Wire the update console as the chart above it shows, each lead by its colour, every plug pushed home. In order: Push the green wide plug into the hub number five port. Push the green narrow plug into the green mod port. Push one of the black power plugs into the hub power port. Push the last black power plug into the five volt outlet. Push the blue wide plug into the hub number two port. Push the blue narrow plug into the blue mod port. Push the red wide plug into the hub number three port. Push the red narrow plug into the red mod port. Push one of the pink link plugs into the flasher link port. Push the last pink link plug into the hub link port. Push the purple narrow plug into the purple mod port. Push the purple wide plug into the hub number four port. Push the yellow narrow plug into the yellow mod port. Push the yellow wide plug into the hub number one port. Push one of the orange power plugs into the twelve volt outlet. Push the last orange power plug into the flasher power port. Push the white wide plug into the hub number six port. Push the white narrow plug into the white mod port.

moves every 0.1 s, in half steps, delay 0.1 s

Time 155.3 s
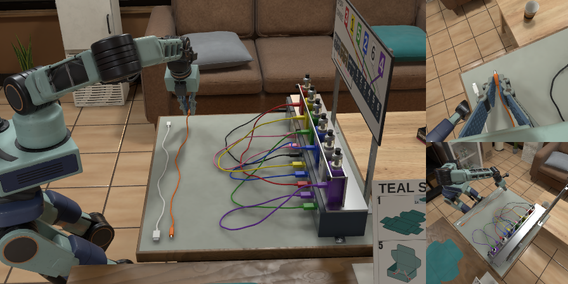C531 R479687619510591541597499477010e444599511

R582484486500552500500
R576492488501552498500
R574496489501550498500
R572496493501550498500
R572496493500550500500
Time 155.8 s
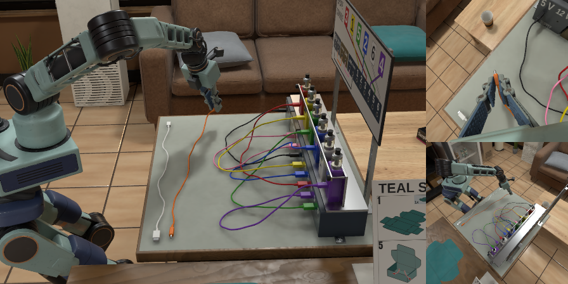C531 R500685616528590533576500435010e443589521

R570494492498550499500
R573496491498552499500
R577496493499552497500e518496555
R580498494501550498500
R585500494501550498500
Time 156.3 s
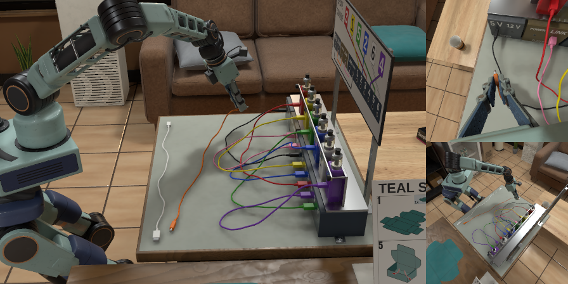C531 R520683614539590516538500407010e448587535

R587508495498548499500
R586518497498544499500
R574528498499534497500
R560532501499524497500
R543530501499514497500
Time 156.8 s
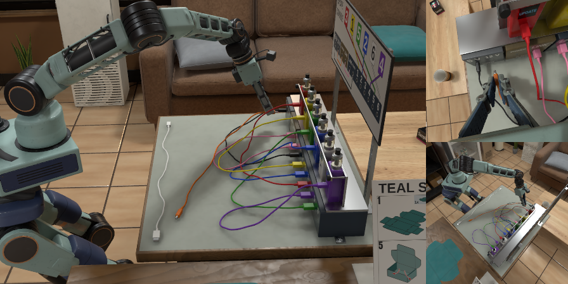C531 R541688614542591501503499400010e457598550

R525524502
R511512500
R503504499
hold
hold
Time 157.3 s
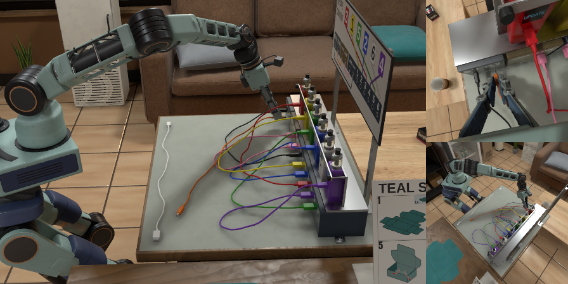C531 R545691614543590500501499400010e459601552

R502500501
R506500500
R506502500502500501500
R508500501
R511500500
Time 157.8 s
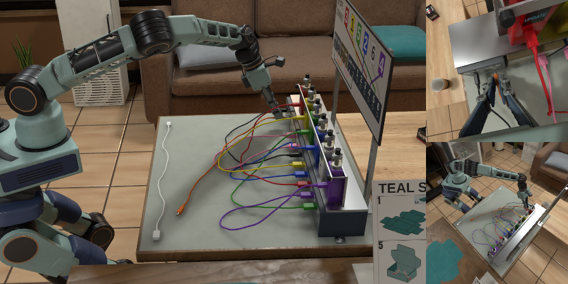C531 R546691614543590500501500400010e459602552

R513500501
R520500500
R524500499
R526502500
R526502500
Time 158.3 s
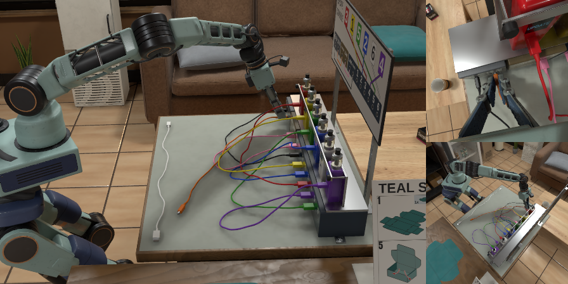C531 R549691614542591500500500400010e461605554

hold
hold
hold
R509500499
R503502499500500496510
R500500500499500497508
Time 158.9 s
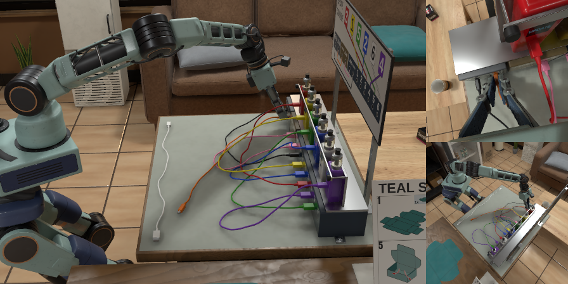C531 R550691614543590500500499400013e460604554

hold
hold
R498498499
R494482500
R486460498
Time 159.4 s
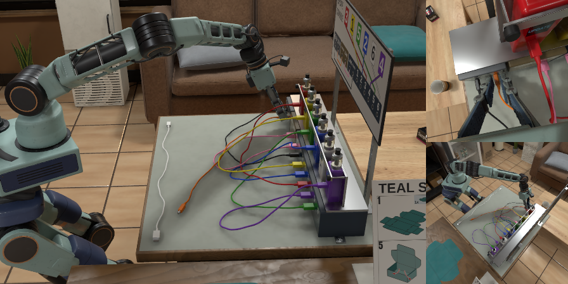C531 R549690614543590499500499400018e460603554

R471436497500508500500
R459422489500516500500
R436424476500526500500
R418440457500538500500
R408464440499546502500
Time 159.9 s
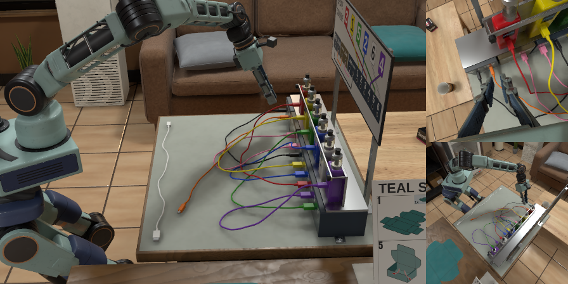C531 R535672608543590492482500402018e450586550

R408490429499548502500e444436483
R416506420499548502500e450446486
R423510414499550502500e456458486
R437514411498552504500e467470486
R446516410498550504500e472478488
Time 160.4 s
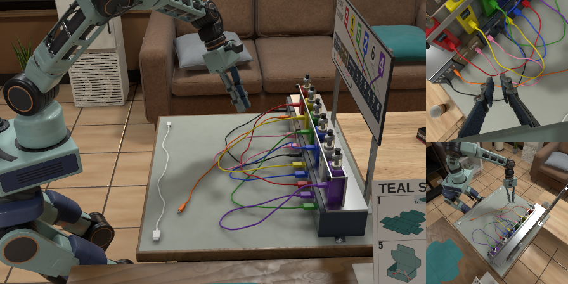C531 R513672587536590475441501420018e437572545

R453516411501550503500
R453514409499550502500
R455514410499550502500e487494475
R454516412499550502500e491500464
R453516409499550502500
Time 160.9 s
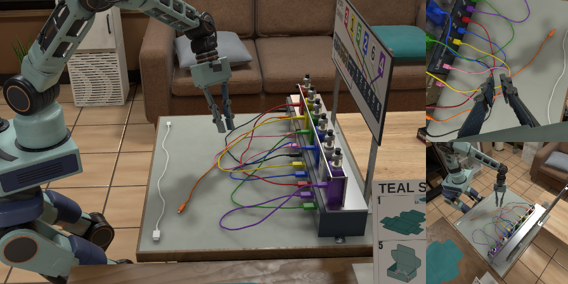C531 R501676563520590462411501454018e431569539

R453516409499550502500
R451516408499550502500
R450516406499548502500e480500464
R450518401500548500500e481504453
R449520399500548500500e480504455
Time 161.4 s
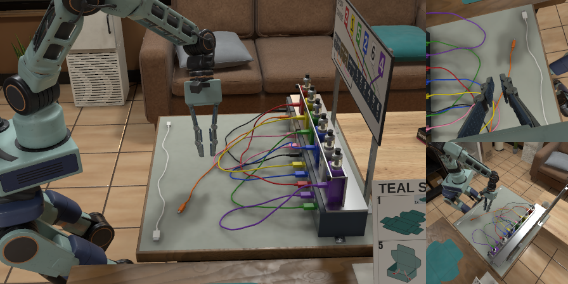C531 R488681538501591458400501499018e425568529

R449526403499544502500e480502464
R453530411499538502500e484506465
R463532428500530500500e491516455
R472532443500522500500e495522455
R479528461500512500500e500516470
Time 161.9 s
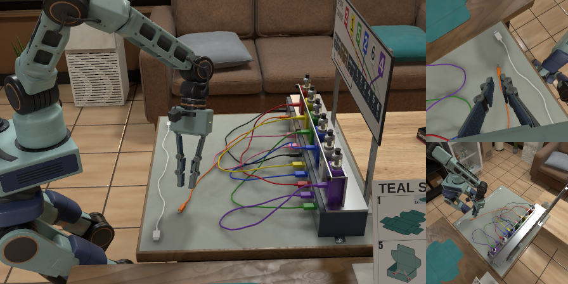C531 R476689516487591460405500531018e422571518

R487522475498506499500
R492512488
hold
hold
hold
R503516503500504500500
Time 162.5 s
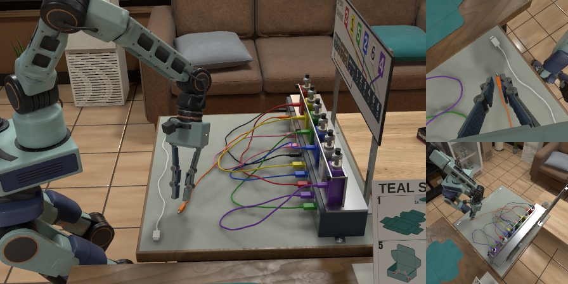C531 R474692512486591460406501534018e422572516

R505532504
R503536503499502502500
R499528502
R499520502
R500514500
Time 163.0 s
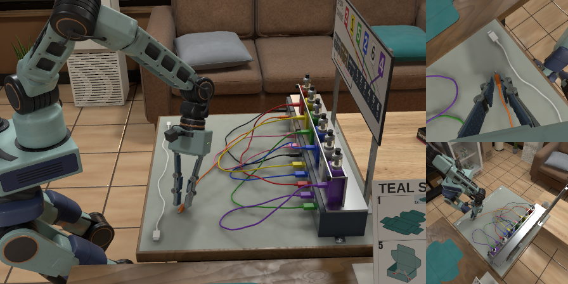C531 R475699513484590460407500536018e427577514

R500508500
hold
hold
R500506500502500501491
R500506500502500501491
R500506500500500500491
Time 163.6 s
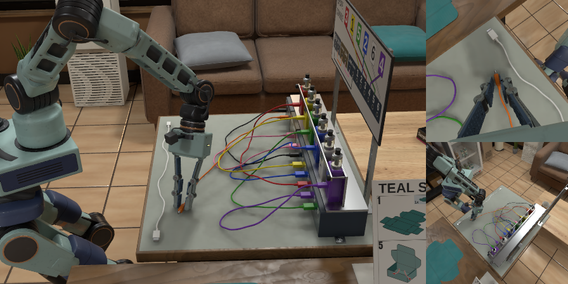C531 R475700513485590460407500536016e427577514

R497504501500500500488
hold
hold
hold
hold
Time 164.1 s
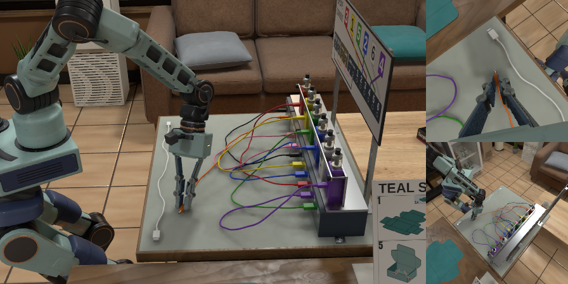C531 R475700513485590460407501536010e427577514

R502486505
R507466514
R517444531500490500500
R525436554500476500500
R532446578499466502500
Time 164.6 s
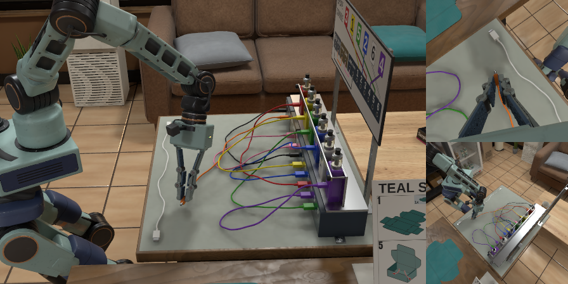C531 R478691518488591459405501531010e424572518

R540464597499462502500
R542478606500458500500
R542488608500454500500
R539492605500450500500
R538492600500450500500
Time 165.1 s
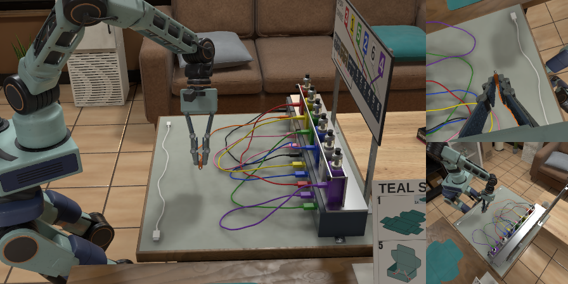C531 R488684545503590457400500492010e431573528

R536492595503452499500
R535492593503452499500e517506531
R534492590500450500500
R535492588500452500500
R537492587503450499500
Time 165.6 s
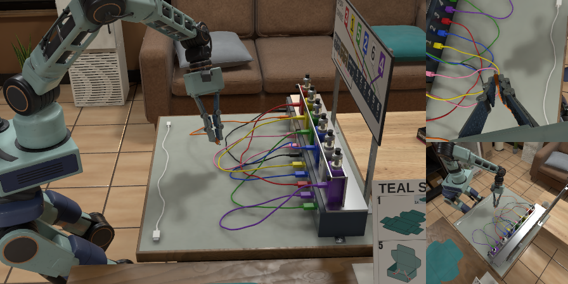C531 R498681571522590462415499448010e438576537

R536492584503452499500
R536492586501452498500
R539492590500452500500
R543492589500450500500
R545494590503450499500
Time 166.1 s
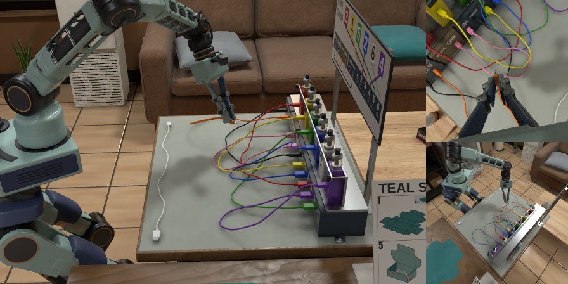C531 R508679594535590476446499416010e444581543

R555498588503452499500
R571506579501452498500
R587524545503456499500
R597538506503460499500
R591542469503468499500
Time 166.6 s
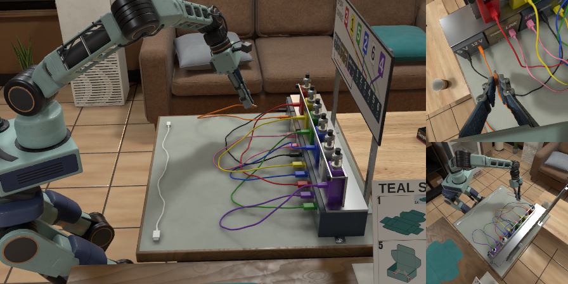C531 R527682613542591493487499401010e455594545

R575540449501478498500
R558532444502488496500
R544526447
R528518458
R516512472
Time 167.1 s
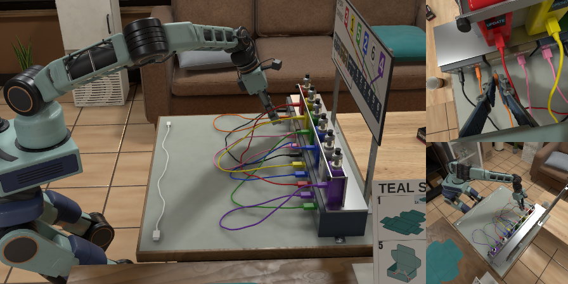C531 R544690601543590500501500400010e458603537

R509506484
hold
hold
hold
R502500501
R504500502
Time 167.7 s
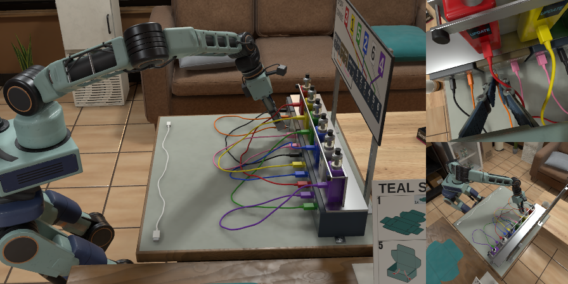C531 R545692598543590500501499400010e458604537

R506500500
R509500499
R511500500
R513500499
R520500500
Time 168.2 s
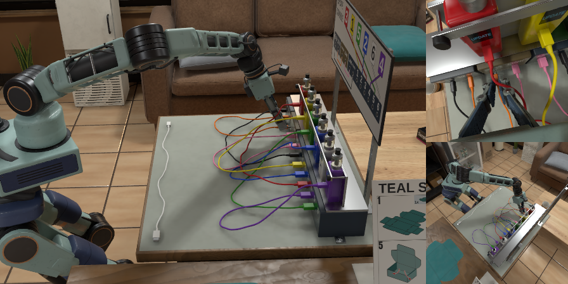C531 R547692598543590500501500400010e459605538

R524500499
R526500500
R526500500
R522500500
hold
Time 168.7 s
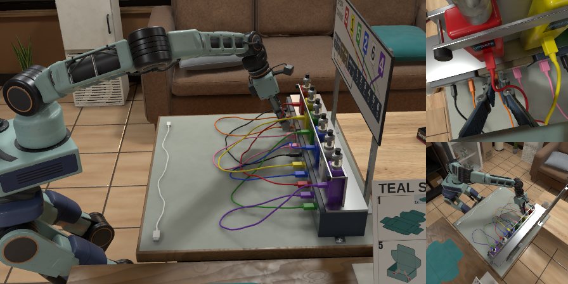C531 R549692598542591500501499400010e460607539

hold
R509500499
R503500499499500497510
R500500500501500498508
R500500500
hold
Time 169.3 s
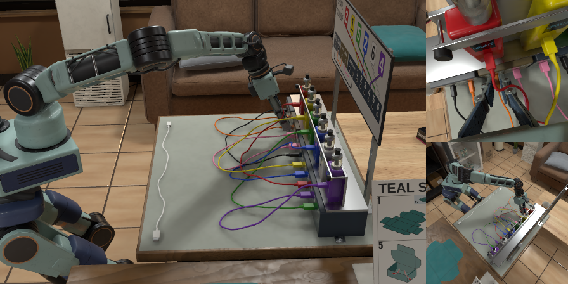C531 R550692598543590500501500400018e459606538

R500496500
R494482500
R485460500500502500500
R471434497500506500500
R457418489500512500506
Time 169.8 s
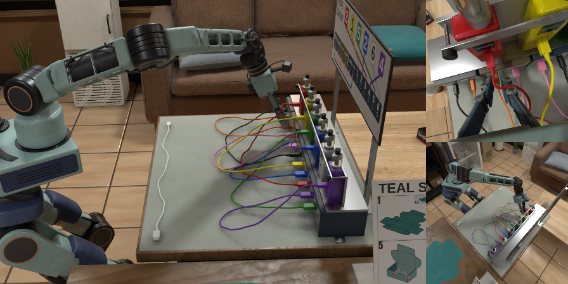C531 R547686598543590500499500400018e456601537

R435424469499520502500
R415440454499528502500
R406466435499532502500
R406490424499536502500
R412506414499538502500
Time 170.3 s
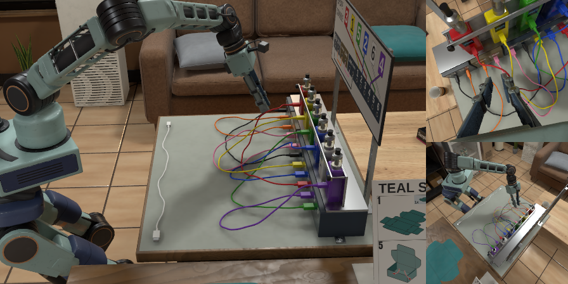C531 R527670586543590490477500403024e440581529

R417512409499540502500
R422514401499544502500
R428516397498544504500
R433516396500544504500
R433516394501546503500
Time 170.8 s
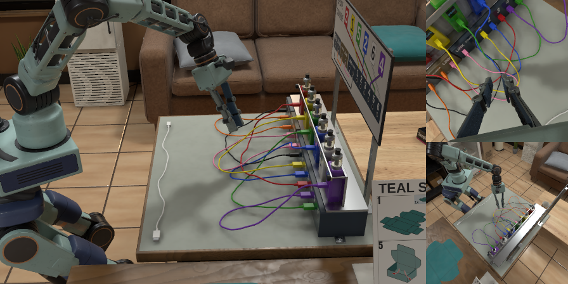C531 R506674561536590475443500418024e424570522

R433516394499546502500
R433518394499546502500
R435516395499544502500
R435516397499544502500
R435516397499542502500
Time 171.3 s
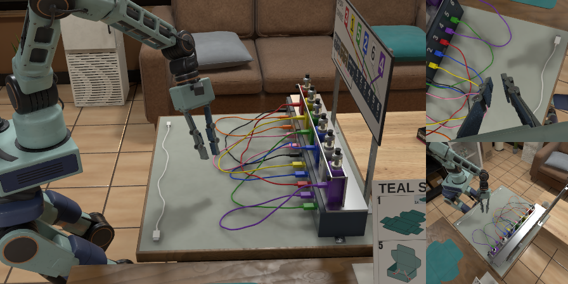C531 R488678532522590464414501449024e410564519

R435516397499540502500
R433516396499538502500
R434518399499536502500
R439524403497534501500
R444530412497528501500
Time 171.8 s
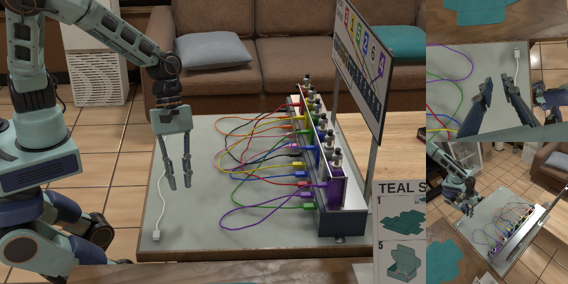C531 R470683505508591458402500482024e400563515

R456532430500522500500
R465532444500516500500
R476530460500510500500e502510484
R483522473500506500500
R492510488
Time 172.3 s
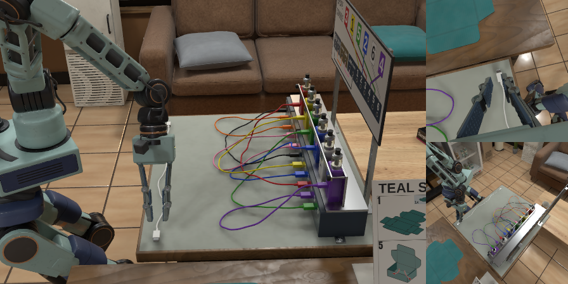C531 R460691489501591458400500498024e398565509

hold
hold
hold
hold
R501516503
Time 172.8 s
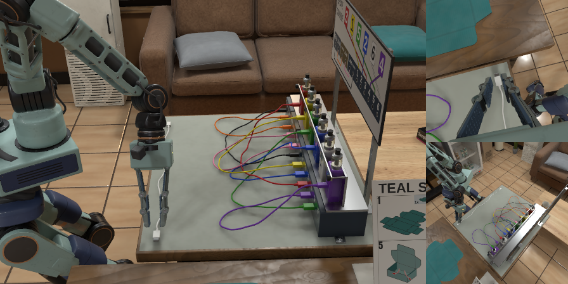C531 R459692488500591458400500499024e398565509

R501532503497502501500
R501536503
R501528503500500500500
R497520501
R500514500e501514483
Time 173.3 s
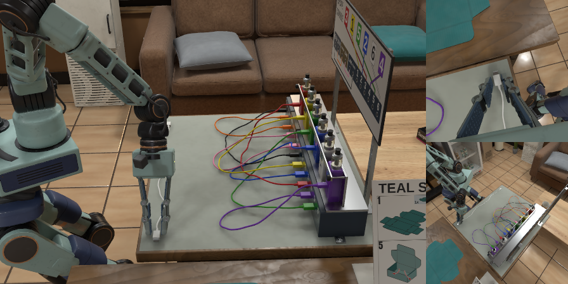C531 R459699488500590457400500500024e403570505

R500508500e500512485
hold
R500506500500500500490
R498506499500500500490
R498506499502500501490
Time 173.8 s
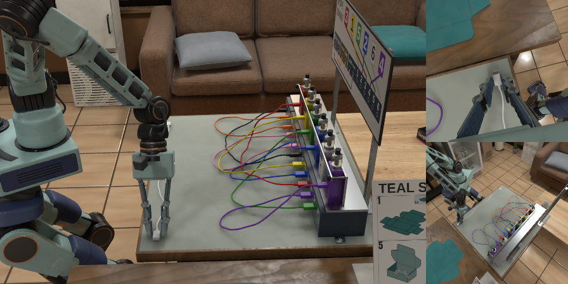C531 R460700488500590457400500499017e403571503

R497504501502500501492
R497504501500500500492
R497504501500500500492
hold
hold
R504486500
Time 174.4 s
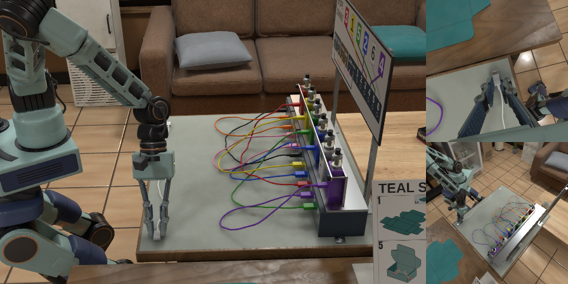C531 R460700488501590457400500499016e403571503

R514464502502498501500
R534440506500484500500
R556434512500468500500
R572444519499458502500
R582462521500452500500
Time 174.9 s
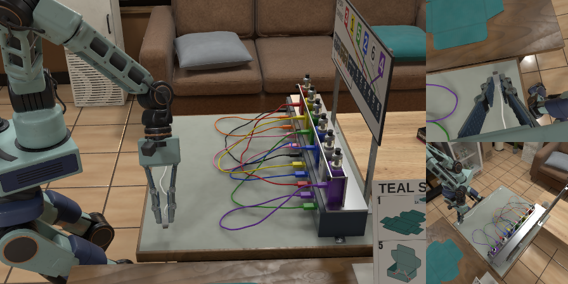C531 R469687490507590458401500483016e399567508

R584476522500450500500
R580484522501450498500
R576486521499450497500
R572488519499450497500
R575486518500448500500
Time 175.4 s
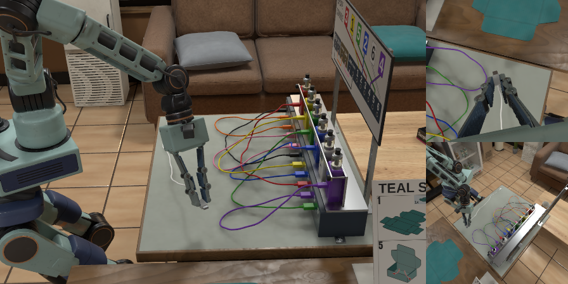C531 R490682496525590465419499441016e402571503

R574488515500450500500
R574490515501452498500
R576492514501450498500
R580496510501450498500
R586502506501450498500
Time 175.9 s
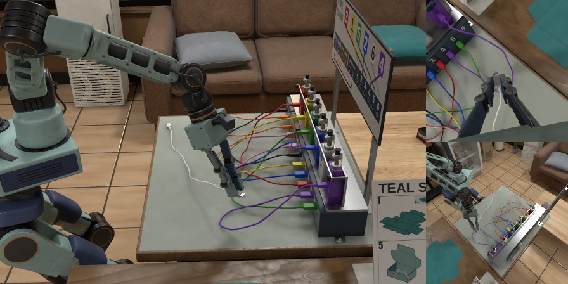C531 R511679500538591480455499411016e408583493

R592514497499450497500
R598526489499450497500
R591538473499460497500
R584542459499470497500
R566540456498484499500
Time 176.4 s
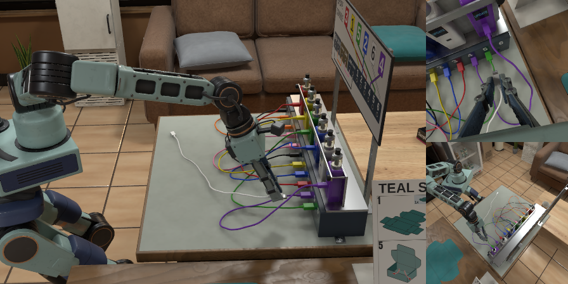C531 R536685497542591498496500400016e423607486

R549532460498494499500
R533520468
R521512476
R510506487
hold
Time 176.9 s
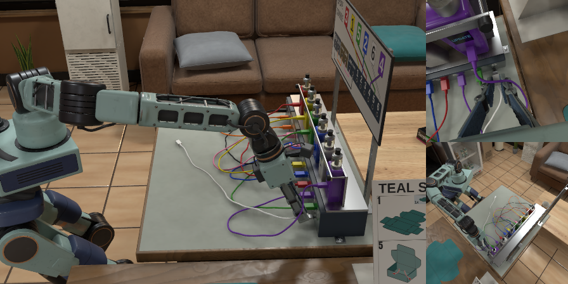C531 R546691488542591500501499400016e430615487

hold
hold
R504500502
R506500500
R508500501
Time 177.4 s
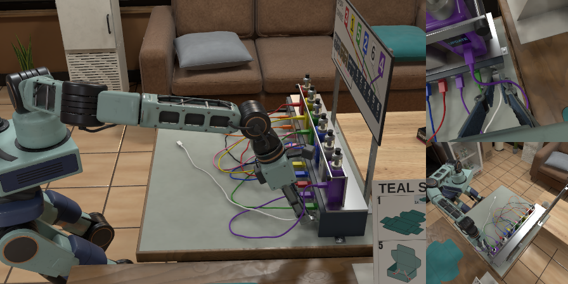C531 R547691488542591499501499400016e430616487

R508498501
R511500500
R513500499
R518498499
R522500500
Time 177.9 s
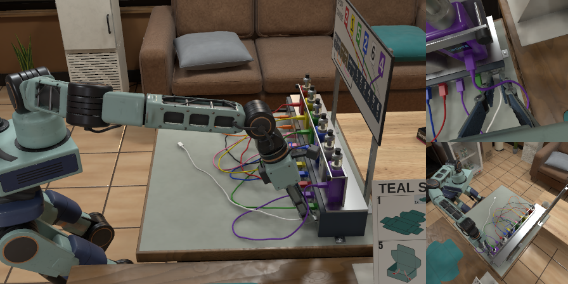C531 R549691488541591500501499400016e433617489

R526500500
R524500499
R517500501
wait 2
R509500499
R500500500500500494510
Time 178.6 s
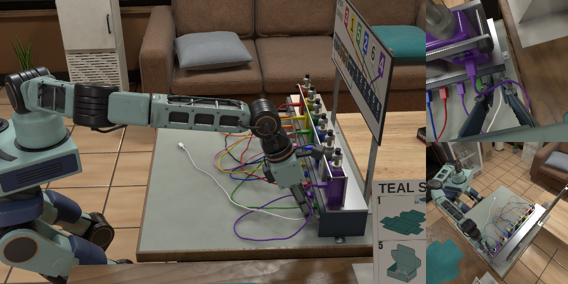C531 R550691488541591499501499400016e435618490

R500500500500500496508
hold
hold
R498498499
R492482499
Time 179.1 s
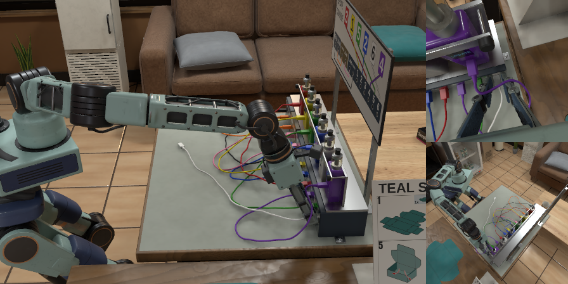C531 R550691488543590499501499400024e434617489

R485462500
R473438502500492500500
R460420507500482500496
R439422522502472501500
R421436539502462501500
